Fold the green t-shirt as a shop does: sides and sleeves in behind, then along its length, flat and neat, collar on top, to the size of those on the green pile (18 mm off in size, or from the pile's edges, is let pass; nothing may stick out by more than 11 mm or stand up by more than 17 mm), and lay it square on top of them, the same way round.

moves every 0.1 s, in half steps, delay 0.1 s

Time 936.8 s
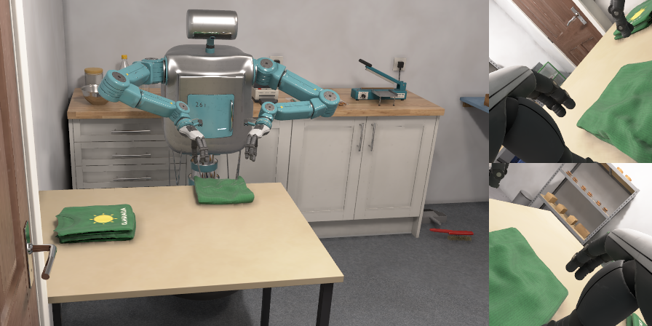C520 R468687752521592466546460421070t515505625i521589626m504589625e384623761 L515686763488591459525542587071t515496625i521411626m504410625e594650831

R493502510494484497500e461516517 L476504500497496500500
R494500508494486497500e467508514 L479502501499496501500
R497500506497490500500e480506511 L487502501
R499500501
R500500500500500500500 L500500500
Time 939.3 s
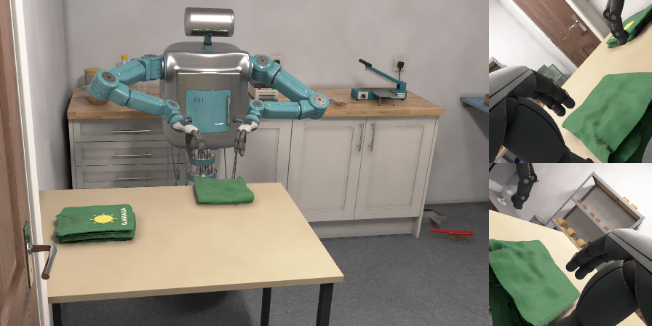C520 R463688773528588462553453430079t515500625i521594626m504594625e372631784 L505688781488588455522547586081t515501625i521405626m504406625e587656847

R499516499486502491500e494542511 L496516498483498502500
R500520500485502490500 L496520498483498502500
R500520500483502488500e494548517 L494520500481498504500
R501522501482502487500e489554521 L496522501480498505500
R499524501482502487500e492550521 L496524501477498505500
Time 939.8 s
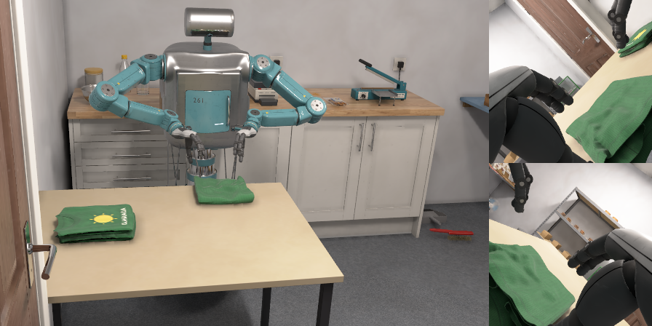C520 R463693772535579450547439436086t515497625i521597626m504597625e371643788 L504693780486580441518560578086t515504625i521403626m504403625e585663852

R499526501482502487500 L496526498477498505500
R500526500481502485500 L496526498476498506500
R500528500481502485500 L497526500476498506500
R500528500479502484500 L497526500474498505500
R500528500479502484500e506550524 L499528499474498505500
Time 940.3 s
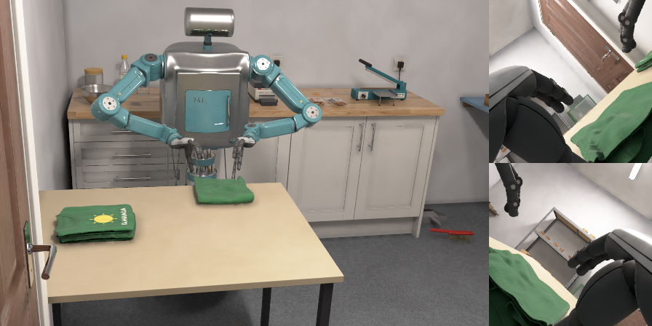C520 R463699772543565437537424447086t515497625i521597626m504597625e373655792 L503699780484565426514576563086t515504625i521403626m504403625e580670858

R500528500479502486500e507548526 L499530499474498505500
R500528500481502488500 L497526500477498505500
R500518500488500492500 L499516501486500502500
R500508500496500496500
hold
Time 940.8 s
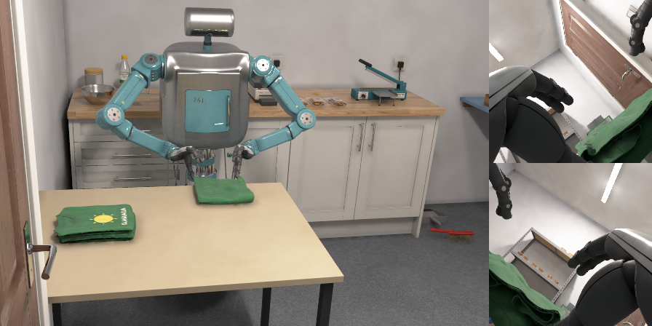C520 R463704771549550428528413459086t515497625i521597626m504597625e375663796 L503704779483550415510587549086t515504625i521403626m504403625e576675859

hold
hold
R500510500492502497500 L501510499490498501500
R499522499483502491500 L500522500480498505500
R500530500481502488500 L497530500477498505500
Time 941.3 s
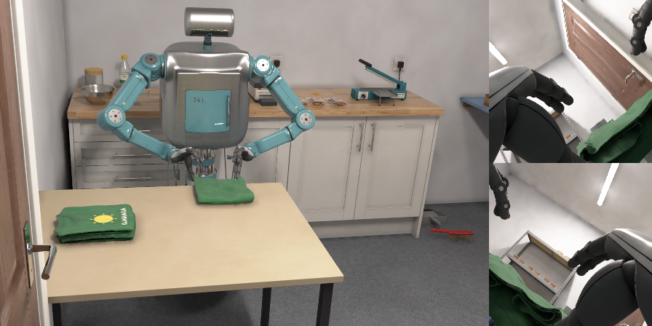C520 R463706771549544425525410464086t515497625i521597626m504597625e377666797 L503706779483544412509590543086t515504625i521403626m504403625e574677859

R501528499482502487500 L499528499477498505500
R500526500482502487500 L500526500479498503500
R499524499483502488500 L500526500480498502500
R499524499485502490500e523532522 L500524497481498504500
R500522497485502490500e520532525 L499522499481498504500
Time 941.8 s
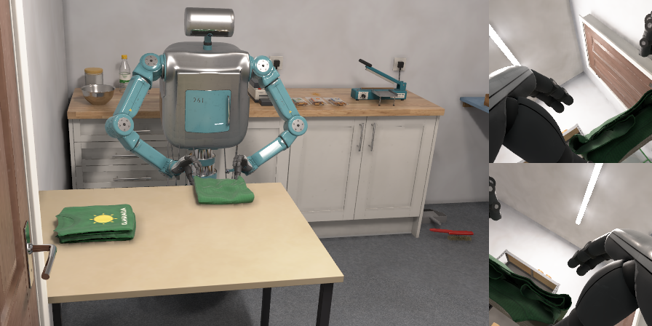C520 R463712771552526419514403478086t515497625i521597626m504597625e384675802 L503712778483526405505597526086t515504625i521403626m504403625e566683857

R500520500486502491500 L500520500484498504500
R500518500488502492500 L500520500486498502500
R501516499489502494500 L501516499487498501500
R500516500490500495500e518520519 L499514499490500501500
R500508500494500497500 L499508499494500503500
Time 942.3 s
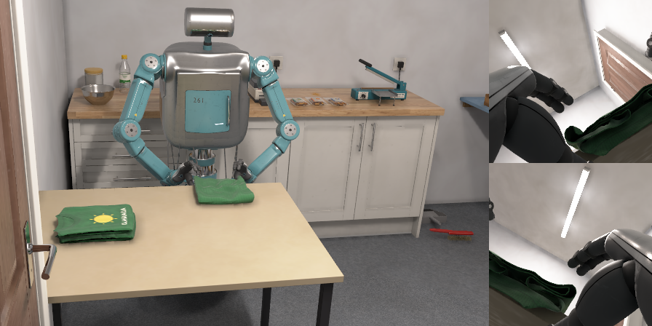C520 R463716770553513416507401489086t515497625i521597626m504597625e390681807 L503716778484513402502599513086t515504625i521403626m504403625e558687855

R500504500
hold
hold
hold
R502498496499500499500 L500500494499500499500
R505498490 L498498489497500500500
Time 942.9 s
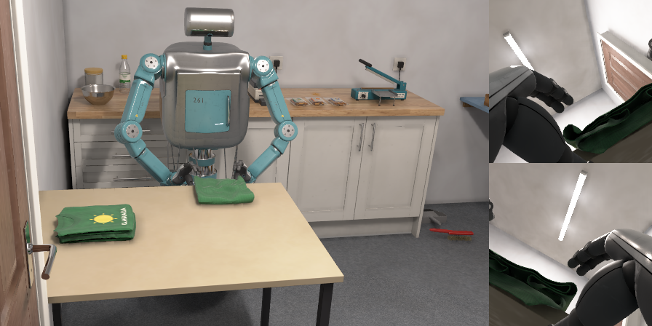C520 R463716770553512416506401490086t515497625i521597626m504597625e390682807 L503717778484512402502599512086t515504625i521403626m504403625e557687855

R510496485497500497500 L495496480496500501500
R511496482496500498500 L495496477494500500500
R512496481494500497500 L495496474494500500500
R514496479494500497500 L494496473493500501500
R514496476494500497500 L494496470
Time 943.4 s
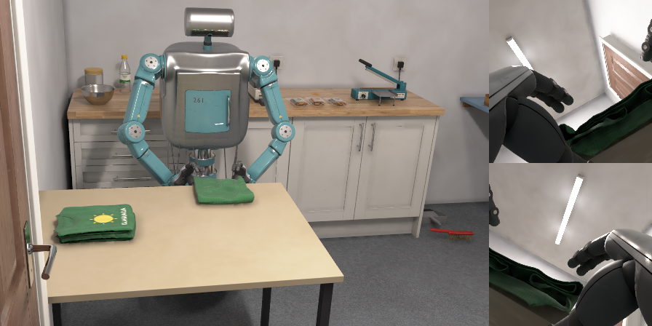C520 R466715765553507415504400494086t515497625i521597626m504597625e394682807 L501715772484507402501600507086t515504625i521403626m504403625e552688851

R514496476497500497500 L496496469496500501500
R514496479497500497500 L495498472496500501500
R512498481496500498500 L495498474496500501500
R511498482496502498500 L498498477497500500500
R509498486 L496500481497500500500
